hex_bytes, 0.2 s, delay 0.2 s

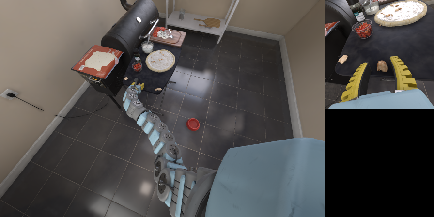R -201 743 569, 8 55 83, 100 0 -9, 52. Base. Camera 1496, 0 91 42, 100 0 0

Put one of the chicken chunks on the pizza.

8158017EE7ED8118108CC800800800
